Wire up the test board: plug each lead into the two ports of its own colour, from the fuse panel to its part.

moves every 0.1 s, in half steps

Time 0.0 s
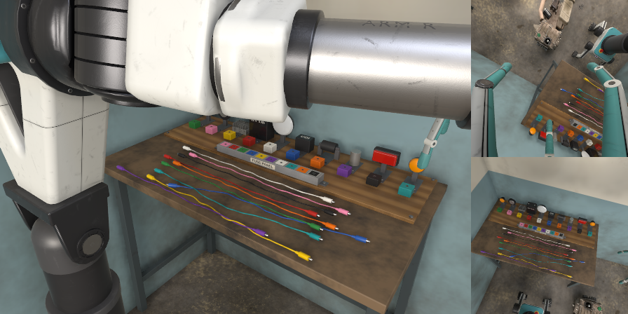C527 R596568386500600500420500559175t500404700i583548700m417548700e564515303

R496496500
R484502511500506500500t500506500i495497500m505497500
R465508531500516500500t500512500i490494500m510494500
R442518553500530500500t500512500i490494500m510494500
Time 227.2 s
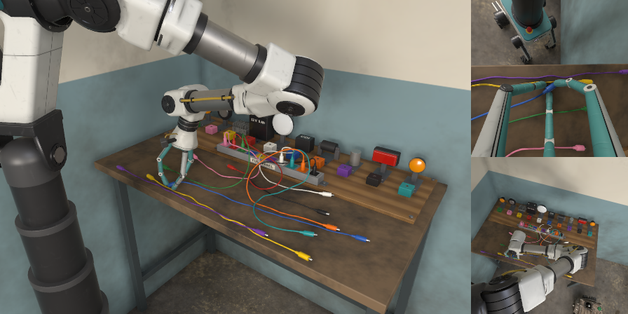C527 R450648495471595504465485593019t500485699i516508701m487507699e529550426

R501482498i496500499
R504480500500500496500i496500499
R506486501i498500499
R504494502500500496500i500499500
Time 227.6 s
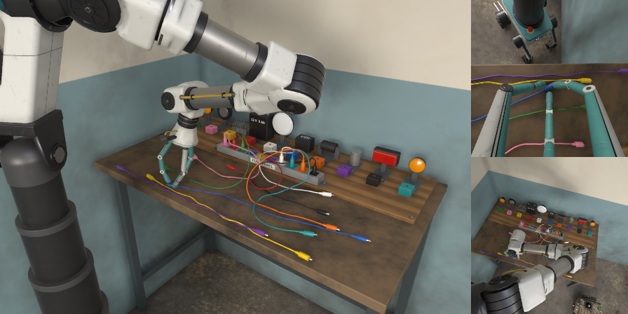C527 R451646495472596504465486593018t500484700i512508700m487507699e529550426

R502504501
R498510499i501500500
R498514499
R494510499
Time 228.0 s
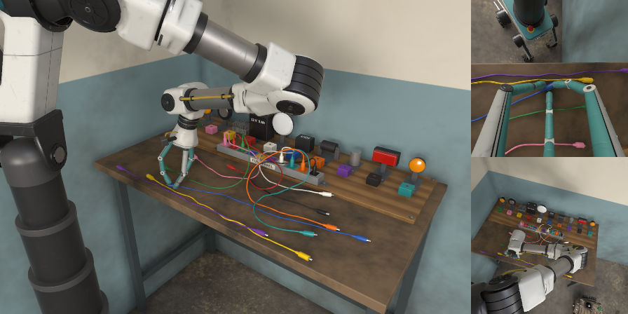C527 R451647495472596504465486593018t500484700i513507699m487507699e529550427

R492508499
R487508499
R487508499
Ri502502502
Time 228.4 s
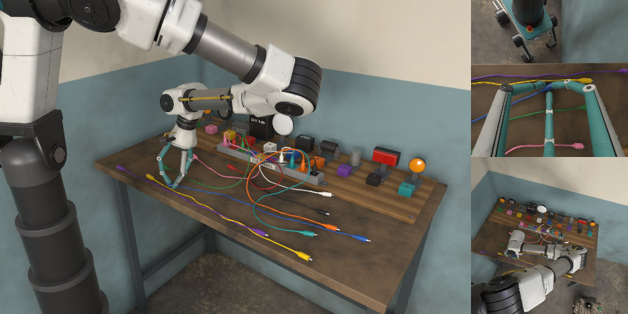C527 R450647495472596504465486593016t500484700i510505697m487507699e528551427

Ri504503503
Ri505504504
Ri506505504
Ri506506505
Ri507506505
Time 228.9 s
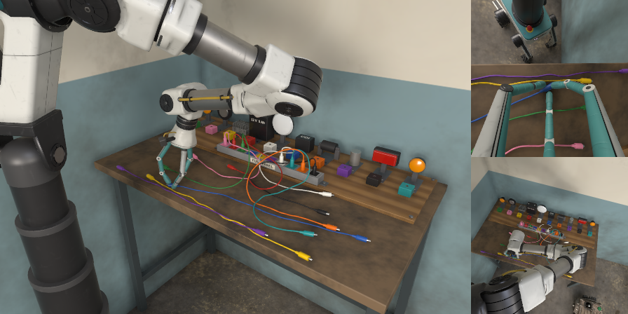C527 R450647496472596504465486593015t500484700i510505697m487507699e528551427

Ri508507505
hold
hold
Ri497498499
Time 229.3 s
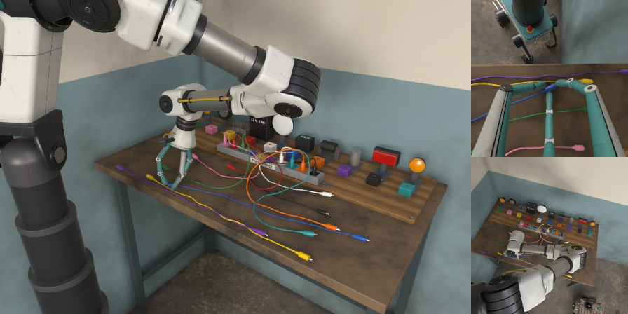C527 R450648495473596504465486593022t500485700i518512702m487507699e528552427

Ri496497498
Ri495496497
hold
R496496498
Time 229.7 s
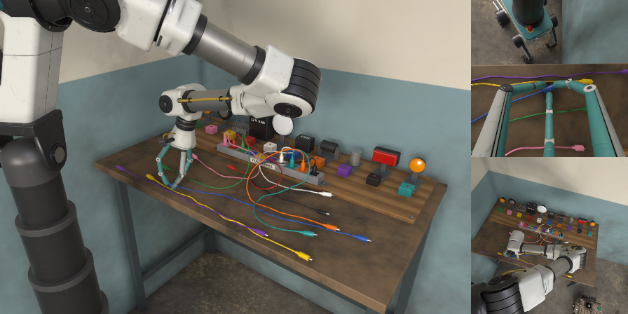C527 R450648495473596504465486593018t500485700i514508699m486507699e528552427

R497486497
R501480498
R504480500501500503500
R506488501
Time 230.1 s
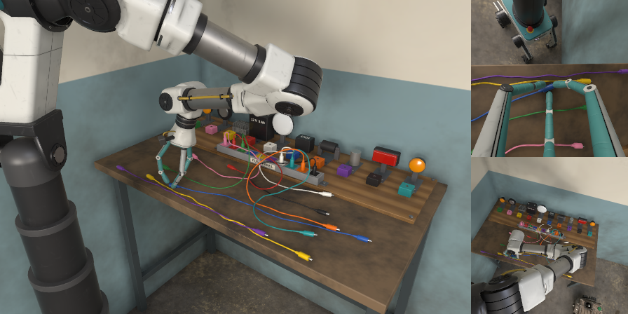C527 R450646495472596504465486593018t500484700i513508699m487507699e528551427

R504498500501500503500
R501506498
R499512497
R496514498
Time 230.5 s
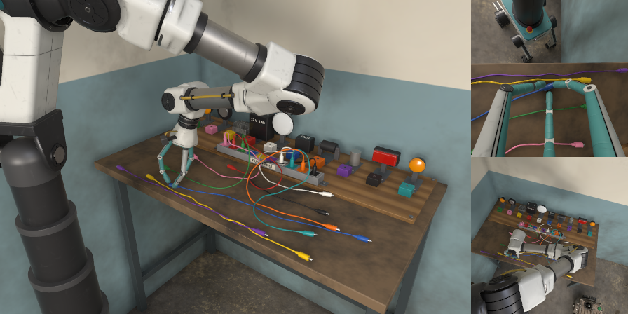C527 R451647495471596504465486593018t500484700i513508699m487507699e529550426

R492510499
R489506500
R487504499
R487504499i501501501
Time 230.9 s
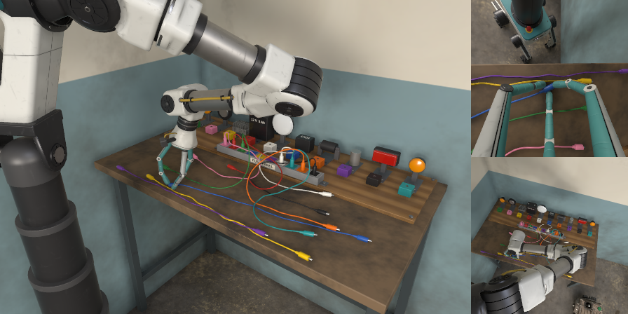C527 R450648496471596504465485593018t500484700i513507699m487507699e528551427

hold
hold
hold
hold
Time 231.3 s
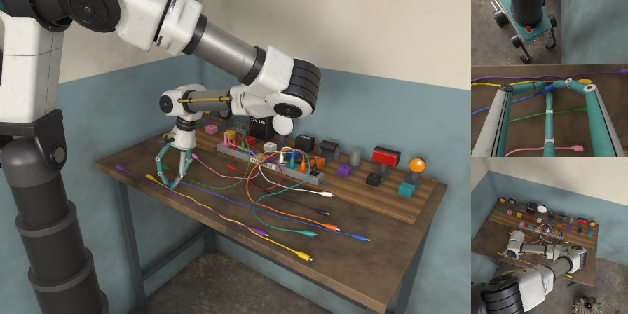C527 R449648496471596504465486593018t500485700i514508699m487507699e528552427

R496490498i499500501
R501480498
R505478498501500498500
R511484496500500496500
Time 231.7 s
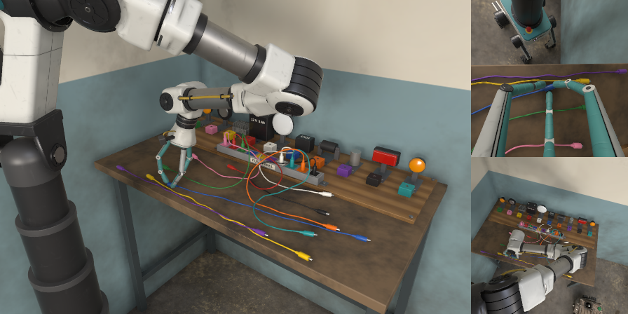C527 R450646495472596504465486593018t500484700i513508700m487507699e528551427

R508494497i500500499
R505504498
R501510498
R498514499
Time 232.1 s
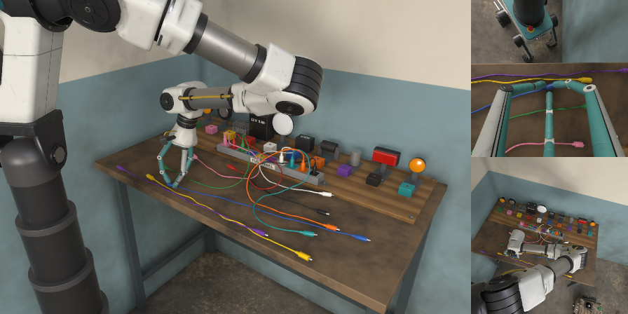C527 R451647495473596504465486593018t500484700i513508699m487507699e529551427

R494512498
R492508499
R487508499i500501501
R487508499
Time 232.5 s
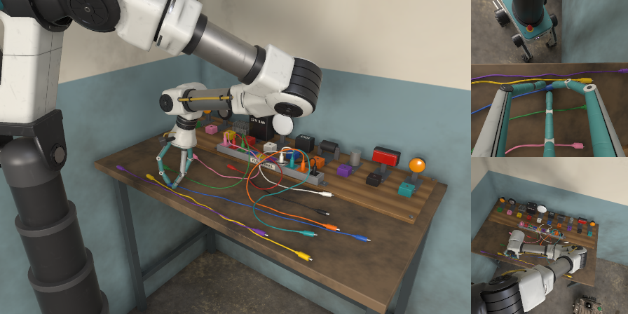C527 R450647496473596504465486593016t500484700i511506697m487507699e528551427

Ri502502503
Ri504504503
Ri505505504
Ri506506505
Ri507506505
Ri508507505
R494506498i508508505
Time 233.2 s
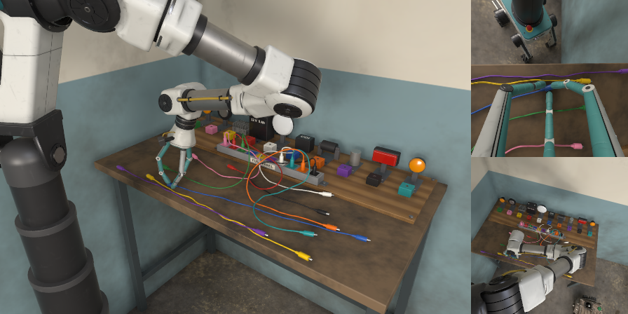C527 R450647496473596504465486593015t500484700i510504697m487507699e528552427

R494498498i509508506
R497490497i510509506
R502488496500500500500
R505486498501500503500i497497498
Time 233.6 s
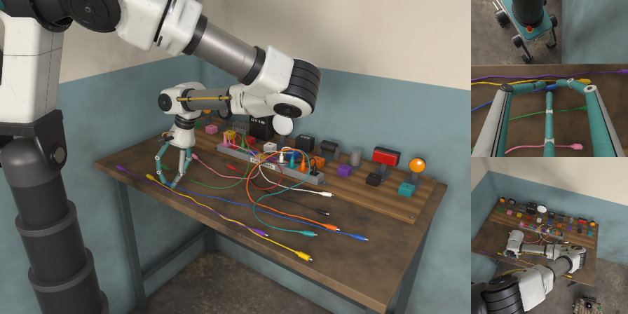C527 R450647496473596504465486593023t500484700i519513703m487507699e528552427

R505494498i495495497
R503502499i495495497
R500510500
R498514499
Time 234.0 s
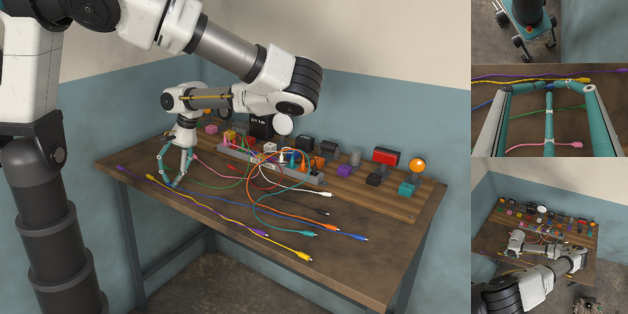C527 R450646496472596504465486593019t500484700i514508700m487507699e528551427

R494512498e500498504
R489508500
R487502501
R485502500
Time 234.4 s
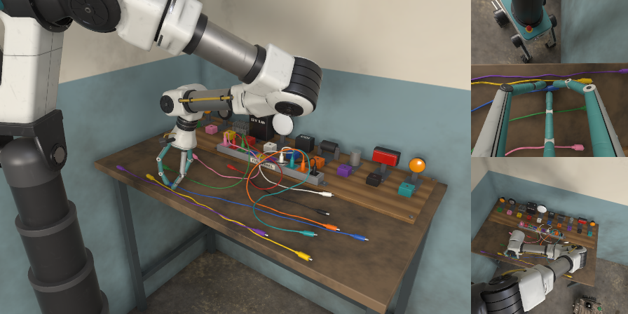C527 R450648496472596504465486593018t500485700i514507700m487507699e528551428

hold
hold
hold
hold
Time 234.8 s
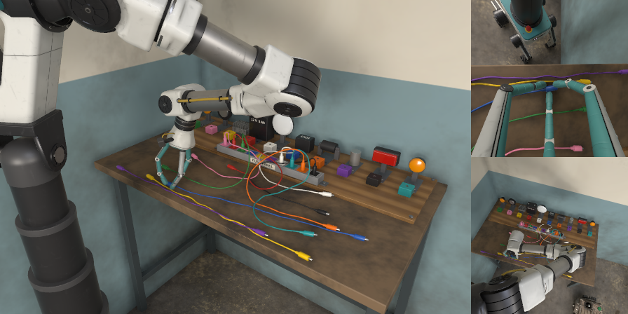C527 R449648496472596504465486593018t500485699i514507700m487507699e528552428

R497484497500502500500t500496500i502502500m497502500
R500468496500506500500t500494500i503502500m496503500
R506458492500518500500
R511458490499532502500t500499500m499501500
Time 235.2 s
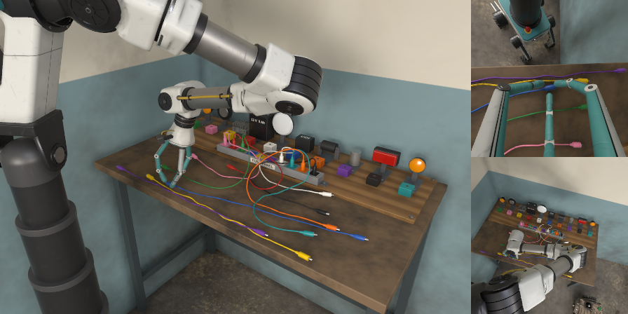C527 R449645496472596505468486594026t500480699i516509700m483510699e529550427

R515464485499542502500
R521468483500548500500t500501500
R524470480502550501500
R526474481502548501500
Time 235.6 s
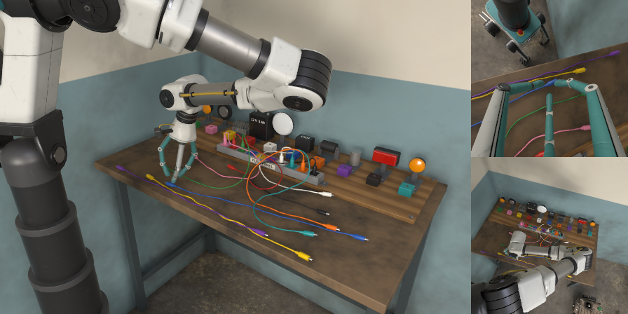C527 R452640494473596510488486598026t500480699i517510700m483510699e532546421

R522482485502536501500
R510488491
R502494496500508500500
hold
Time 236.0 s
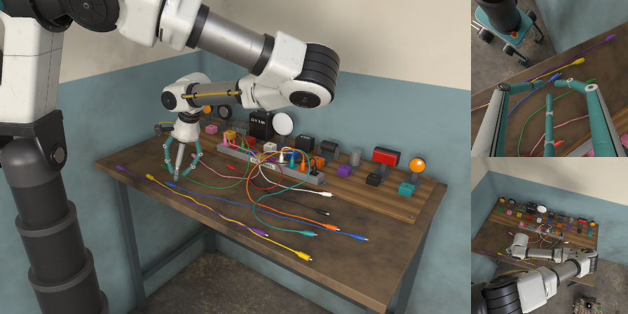C527 R455638493475595516507485599026t500480699i517510700m483510699e533543417

hold
R487510505501498503500t500503500i497498499m502499500
R477522512501496503500t500504499i494497498m505497499
R471534516503494503500t500517494i478488491m521488492
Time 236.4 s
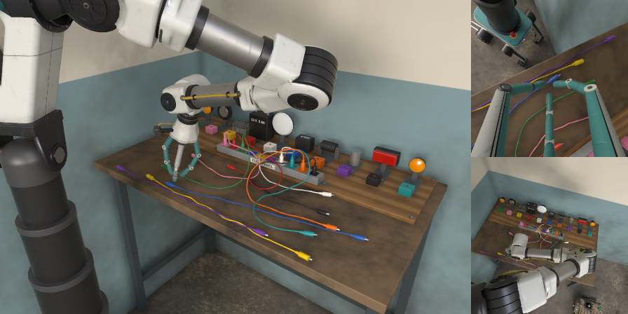C527 R453639494474595516506485599017t500484699i512507698m487508699e533545418

R471536518503496503500t500501500i499500500m501499500
R477534514t500512497i487492495m514492495
R482528507t500493503i509505504m493505503
R488522503
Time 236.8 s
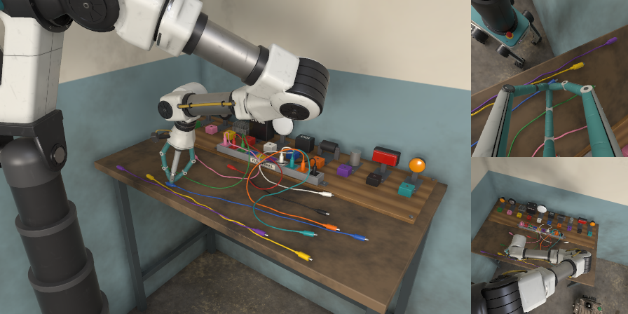C527 R450645496472595517505484599006t500489698i508504698m492504697e530550420

R493516501m492505503
R496516498i503502501
R496514498
R496512500
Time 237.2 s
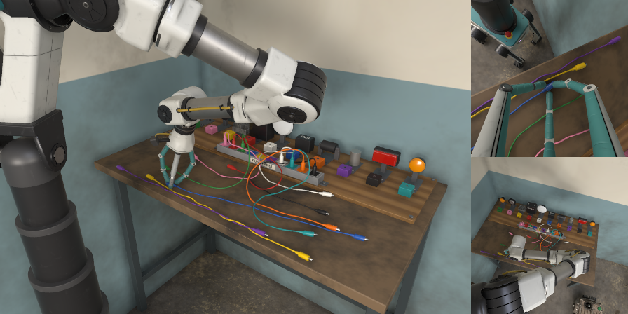C527 R449647496472595517505484599017t500485699i513507699m487508699e529552420

R493508501
R490508502
R489508504i501502502
hold
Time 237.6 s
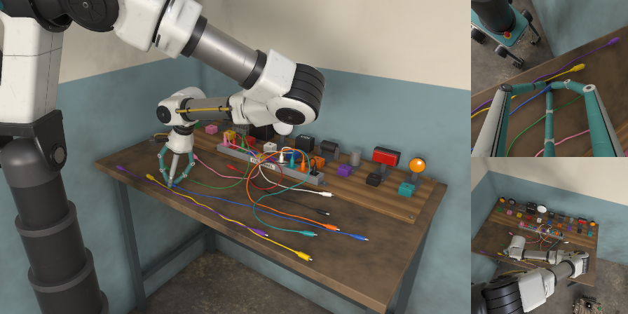C527 R448647497472594517505483599015t500485699i510505697m487508699e528553421

Ri504504503
Ri506505504
Ri507505504
R498506499i502502502
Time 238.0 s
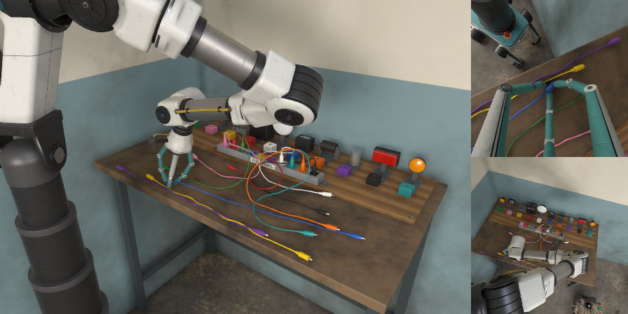C527 R448648497472594517505484599019t500485699i515509700m487508699e528553421

hold
Ri500500501
R498504499501500503500t500504500i499499499m504498500
R499506497504500506500i498498499
R501506498504500506500m504498500
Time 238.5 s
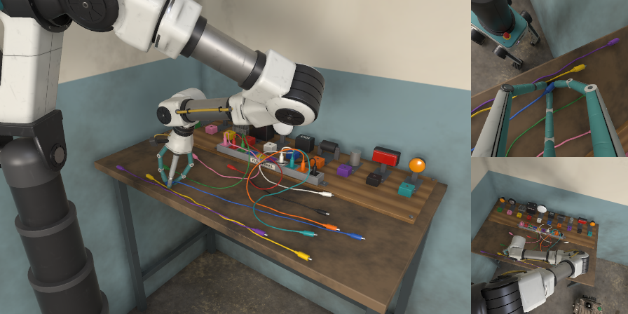C527 R448648497470594518505483598016t500488699i515509700m489506700e528553421

Rt500500501m501500500
Rt500504499i492495497m507496497
R500504500502500501500t500506498i489494496m509494496
R500494500i489494496m509494496
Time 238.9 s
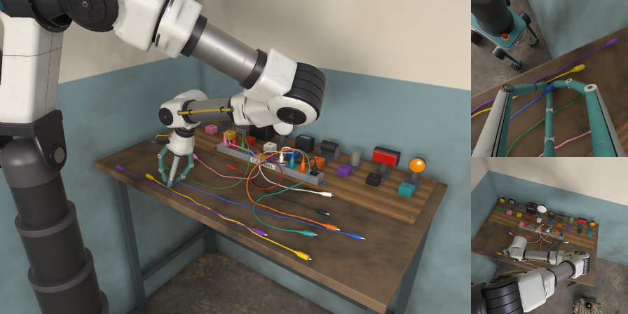C527 R448648497469593518505482598013t500489698i514508699m491505699e529552420

R501478498t500507498i488493496m510494496
R503456497t500508498i487493496m511494496
R504436495
R504436495
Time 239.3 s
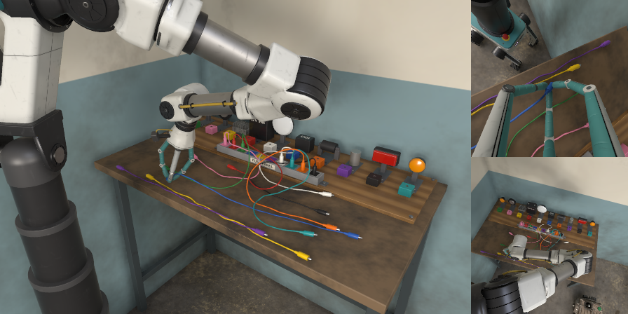C527 R449642497469593519505482598009t500490699i512507699m492504698e530549419

hold
R499476497
hold
hold
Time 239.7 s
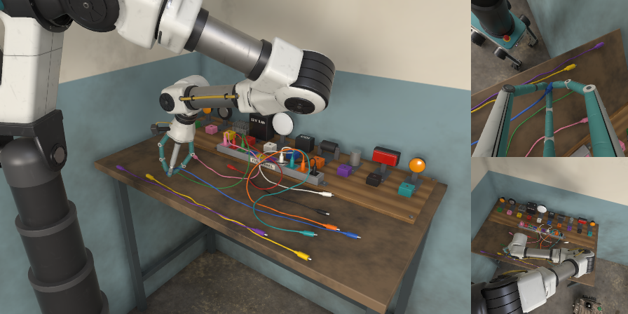C527 R449638497469593519505482598009t500490699i512507699m492504698e532547418

hold
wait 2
R506474502497502497500t500509497i487492495m513493495
R514448508493504495500t500514494i480488491m520489491
R535426524486512487500t500515494i479488491m521489491
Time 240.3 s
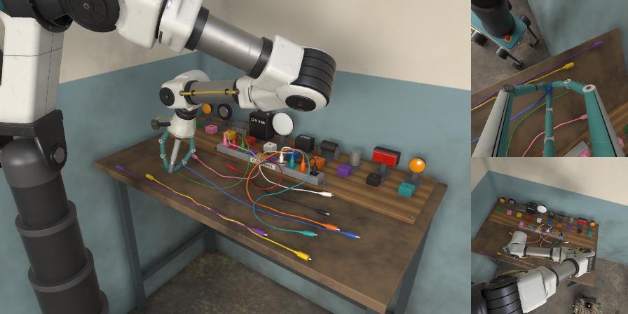C527 R451634497470594518506484598008t500491698i511506698m492504698e532545419

R556418537477518482500
R578422551473522477500
R592430559471524477500
R600442565471524477500e495480567
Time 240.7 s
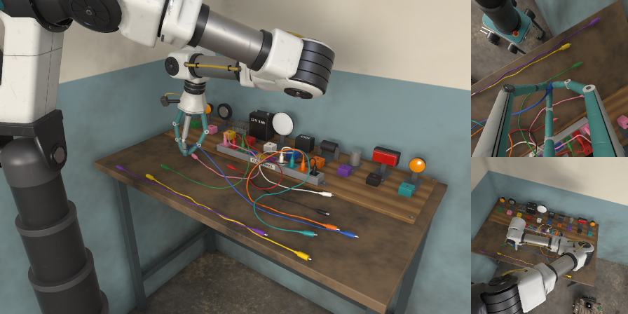C527 R464623505483598507517496599007t500491698i511507698m493504698e533542427

R606450567471524477500
R609460571472522475500
R608468573474522476500
R610474574472522475500
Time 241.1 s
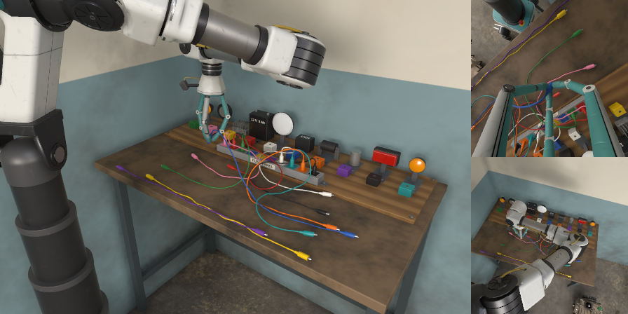C527 R482617515495600493529508595007t500491698i511507698m493504698e530541438

R610480574472524475500t500516494i476486489m523487489
R607488575470526474500t500519492i473484486m526485486
R600496571470526474500t500521491i470483485m529483484
R589502567469526471500m529484484e445486611
